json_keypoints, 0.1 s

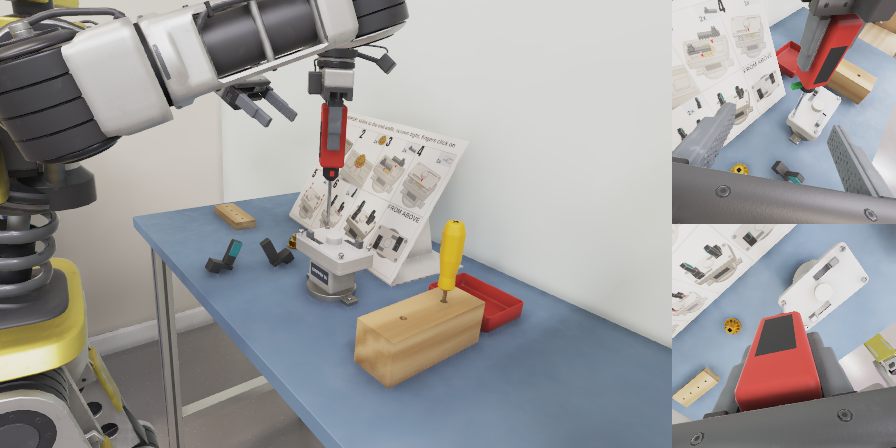R 457 21 1109, 0 0 -100, -40 -92 0, 42. L 413 154 1132, 49 -69 -53, -82 -57 0, 84. Base. Camera 46 -682 1256, 49 80 -35, 86 -50 6
{"right": {"points": [457.3, 20.4, 1229.5, 469.4, 49.1, 1109.5, 444.8, -7.6, 1109.4]}, "left": {"points": [354.5, 236.8, 1195.9, 370.5, 123.9, 1131.9, 455.6, 183.5, 1132.4]}, "base": [0.0, 0.0, 0.000]}

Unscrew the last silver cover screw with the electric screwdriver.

{"right": {"points": [457.1, 20.5, 1223.3, 467.4, 44.7, 1103.4, 446.9, -2.6, 1103.2]}, "left": {"points": [354.3, 237.0, 1195.6, 370.3, 124.0, 1131.8, 455.4, 183.5, 1132.2]}}
